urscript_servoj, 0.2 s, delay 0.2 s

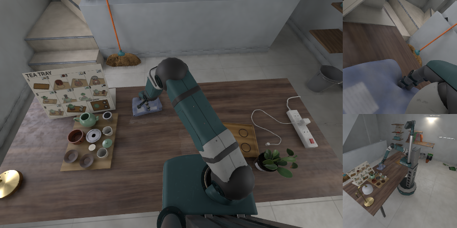R joints -33 60 93 -9 0, 566 352 25, -2 -1 -100, 84 55 -2, 95, tips 17 -7 123, 22 99 126, 5 108 125. Torso joints 663. Base. Head 0 60. Camera 6 173 848, 50 0 -87, 0 -100 0
servoj([-0.5818, 1.0451, 1.6243, -0.1546, 0.0037])
rq_move(2)
set_thumb([0.017, -0.007, 0.123])
set_index([0.022, 0.099, 0.126])
set_middle([0.005, 0.108, 0.125])
set_torso([0.663])
set_base([0.000, 0.000, 0.0000])
set_head([0.0017, 1.0465])

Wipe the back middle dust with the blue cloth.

servoj([-0.4180, 0.9819, 1.8127, -0.2685, 0.0017])
rq_move(8)
set_thumb([0.016, -0.007, 0.123])
set_index([0.021, 0.095, 0.127])
set_middle([0.004, 0.106, 0.126])
set_base([0.000, 0.000, -0.0002])
